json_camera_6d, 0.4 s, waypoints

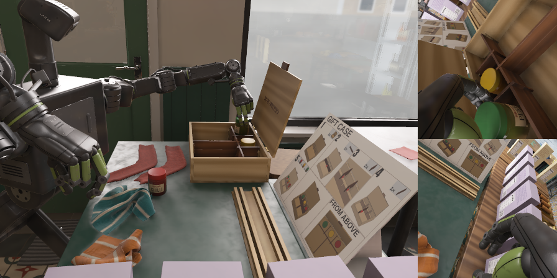R -224 86 544, -4 92 39, 100 6 -3, 28, tips 15 25 124, 24 69 125, 6 69 125, -10 40 66, -22 39 59. L 139 -79 1300, 22 89 39, -9 -38 92, 49, tips 15 -14 124, 24 -78 125, 6 -77 125, -10 -43 56, -22 -42 51. Base. Camera 1347, 4 -92 -38
{"right": {"position": [-0.224, 0.086, 0.544], "rotation": [0.045, -0.388, 0.920, 0.998, 0.055, -0.025], "gripper": 0.028, "thumb": [0.015, 0.025, 0.124], "index": [0.024, 0.069, 0.125], "middle": [0.006, 0.069, 0.125], "ring": [-0.010, 0.040, 0.066], "little": [-0.022, 0.039, 0.059]}, "left": {"position": [0.139, -0.079, 1.300], "rotation": [-0.971, 0.240, 0.008, -0.086, -0.380, 0.921], "gripper": 0.049, "thumb": [0.015, -0.014, 0.124], "index": [0.024, -0.078, 0.125], "middle": [0.006, -0.077, 0.125], "ring": [-0.010, -0.043, 0.056], "little": [-0.022, -0.042, 0.051]}, "base": [0.000, 0.000, 0.000]}

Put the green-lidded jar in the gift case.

{"right": {"position": [-0.224, 0.086, 0.544], "rotation": [0.045, -0.390, 0.920, 0.998, 0.055, -0.026], "gripper": 0.028, "thumb": [0.015, 0.025, 0.124], "index": [0.024, 0.068, 0.125], "middle": [0.006, 0.069, 0.125], "ring": [-0.010, 0.040, 0.066], "little": [-0.021, 0.039, 0.059]}, "left": {"position": [0.138, -0.056, 1.309], "rotation": [-0.971, 0.240, 0.009, -0.085, -0.380, 0.921], "gripper": 0.034, "thumb": [0.017, -0.041, 0.119], "index": [0.022, -0.065, 0.123], "middle": [0.006, -0.063, 0.121], "ring": [-0.011, -0.044, 0.055], "little": [-0.021, -0.041, 0.051]}, "base": [0.000, 0.000, 0.000]}
